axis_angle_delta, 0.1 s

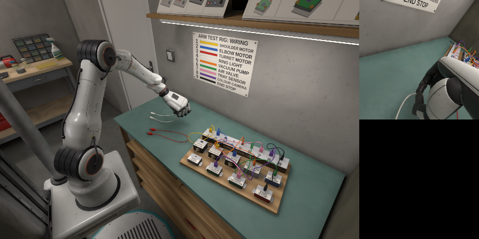R 627 282 63, 12 11 -99, 60 -80 -1, 0, tips 24 58 155, 27 74 157, 9 64 89, -14 61 79, -31 60 72. Base. Camera 162 -526 731, 39 70 -60, 85 -53 -7

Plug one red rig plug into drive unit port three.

position: 1.5 -1.9 -2.6; rotation: -0.17 -0.96 -0.21 0.4; gripper: 0.0; thumb: 0.4 2.1 -1.3; index: 0.5 -2.1 -1.4; middle: 0.0 0.0 0.0; ring: -0.1 0.0 0.0; little: 0.1 0.0 0.0
base: 0.0 0.0 0.0
